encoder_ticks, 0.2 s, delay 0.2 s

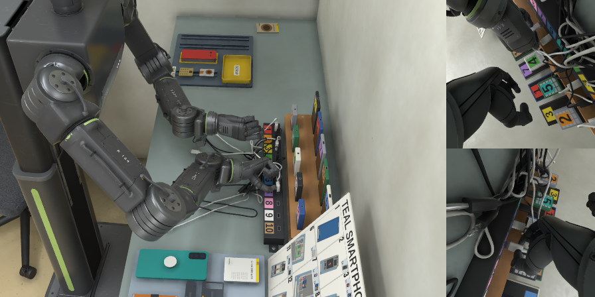R joints 54 31 -104 98 -36 -62 41, 546 -65 55, 85 -36 -39, 44 89 13, 4, tips 14 26 91, 15 48 92, 6 38 52, -8 36 47, -19 35 43. L joints 13 21 -61 112 -64 -66 3, 481 67 140, 78 61 -14, -62 77 -17, 13, tips 14 -22 90, 14 -57 91, 5 -36 62, -8 -34 56, -18 -33 50. Torso joints 791. Base. Camera 492 -991 1109, -7 70 -71, 99 11 0
2659,2396,868,3161,1641,1344,2515,4,14,26,91,15,48,92,6,38,52,-8,36,47,-19,35,43,2191,2289,1351,3319,1316,1295,2083,13,14,-22,90,14,-57,91,5,-36,62,-8,-34,56,-18,-33,50,791,0,0,2048

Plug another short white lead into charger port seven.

2657,2391,866,3153,1641,1345,2514,0,15,33,88,16,42,89,6,38,52,-8,36,47,-18,35,44,2192,2290,1351,3318,1317,1295,2083,13,14,-21,90,15,-58,91,5,-37,62,-9,-34,56,-17,-33,50,791,0,0,2048
